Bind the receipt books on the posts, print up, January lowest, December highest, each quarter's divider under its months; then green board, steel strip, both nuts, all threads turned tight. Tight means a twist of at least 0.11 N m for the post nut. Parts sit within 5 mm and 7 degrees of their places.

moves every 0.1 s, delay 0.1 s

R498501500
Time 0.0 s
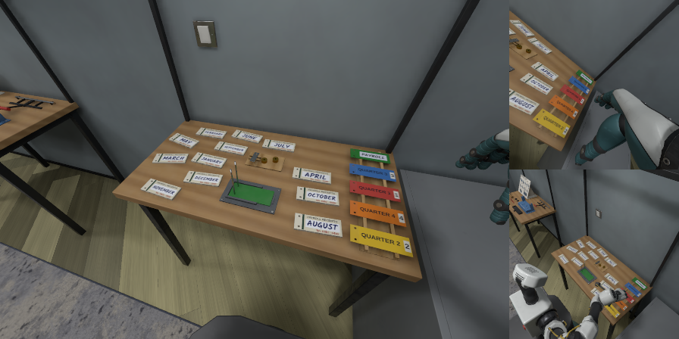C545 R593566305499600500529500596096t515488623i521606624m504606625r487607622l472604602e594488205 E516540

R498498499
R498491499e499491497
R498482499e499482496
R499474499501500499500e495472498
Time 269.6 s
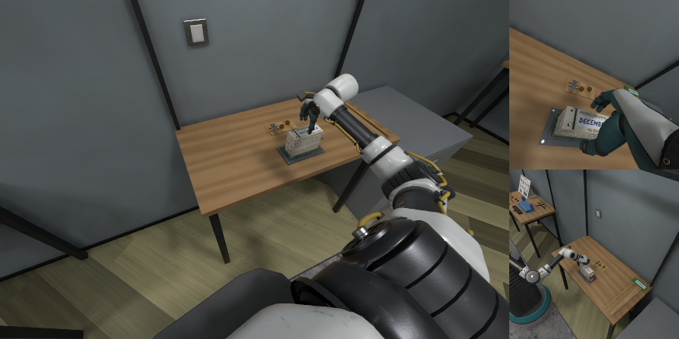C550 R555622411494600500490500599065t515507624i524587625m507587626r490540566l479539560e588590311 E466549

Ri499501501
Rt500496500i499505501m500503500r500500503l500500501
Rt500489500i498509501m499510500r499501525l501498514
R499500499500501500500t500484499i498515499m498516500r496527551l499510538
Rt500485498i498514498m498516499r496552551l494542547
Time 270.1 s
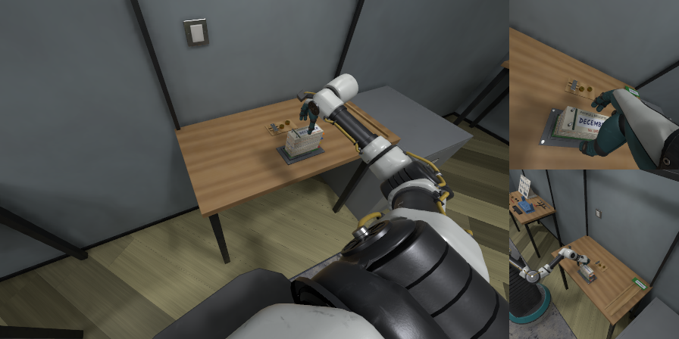C550 R555622411494600500490500599079t515500625i523594626m506593626r490539581l479536568e588590311 E466549

Rr498563529l492562529
Rl494552507
R500500498r501518498l499527494
Rr501507499l501509496
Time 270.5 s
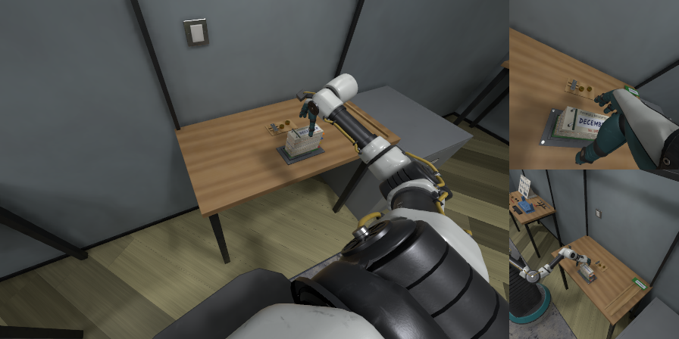C550 R555622411494600500491500600096t515488623i521606624m504606625r487602623l472597606e588590311 E466549

Rl500505497
B500499500
Rl500502499 B500497501
Rl500500501 B499494502
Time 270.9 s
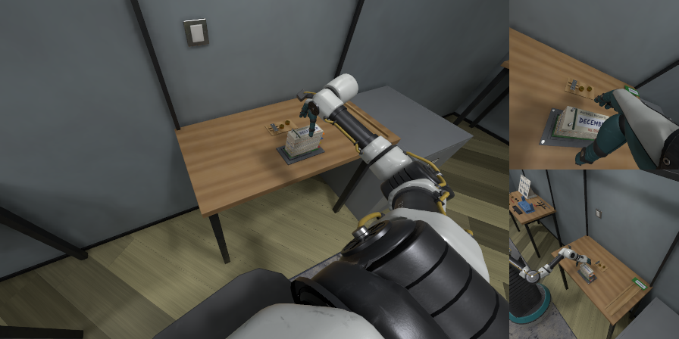C550 R555622410494600500491500600096t515488623i521606624m504606625r488607622l472603602e588590311 E466549

B498490503
Rl500501500 B498487504
B498484505
B498482506
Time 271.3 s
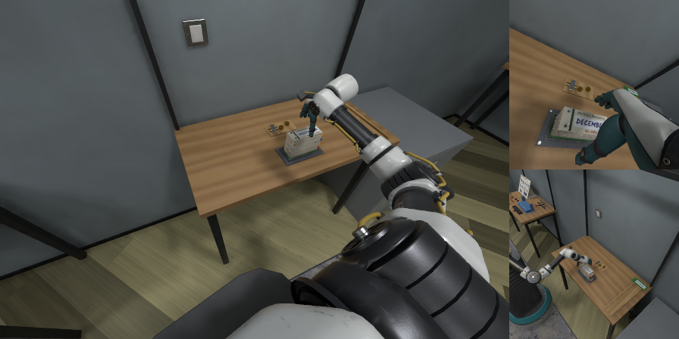C550 R556622411494600500491500600096t515488623i521606624m504606625r488607622l472603603e589590312 E466549

B497479507
B497476508
B496473509
B496470509
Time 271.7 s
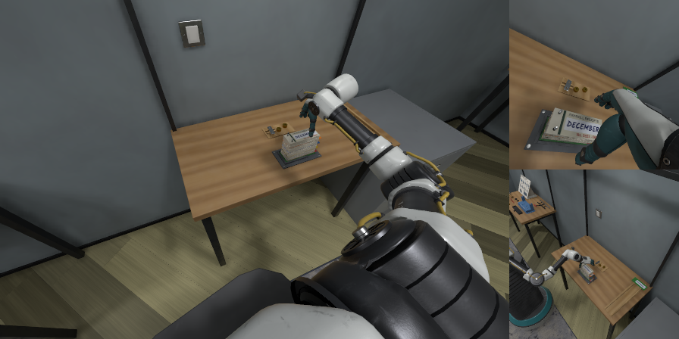C550 R555622411494600500491500600096t515488623i521606624m504606625r488607622l472605602e590590312 E466549

B496468510
B496466511
B495464512
B495461513
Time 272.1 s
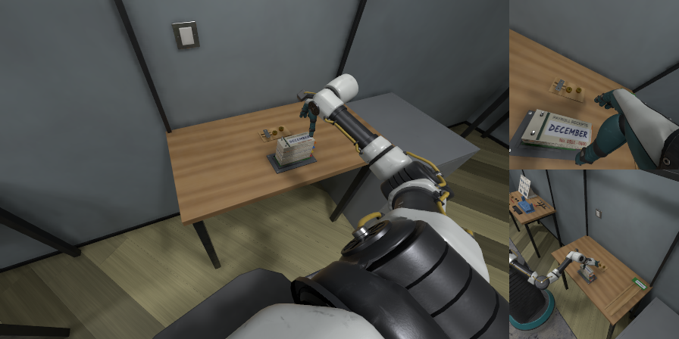C550 R555622411494600500491500600096t515488623i521606624m504606625r488607622l472605602e590590312 E466549

B495459513
B495458513
B494456514
B494454515
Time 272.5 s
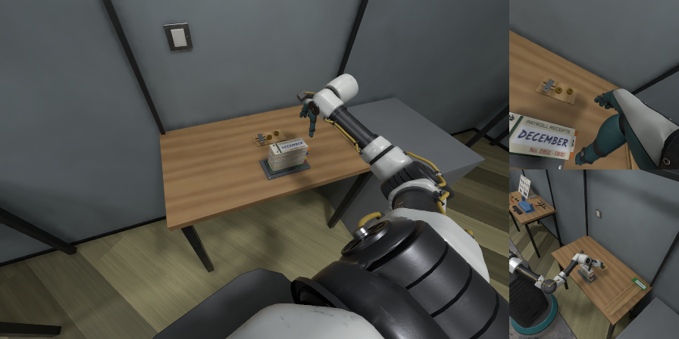C550 R555622411494600500491500600096t515488623i521606624m504606625r488607622l472605602e590590313 E466549

B494454515
B494452515
B494451516
B494450516
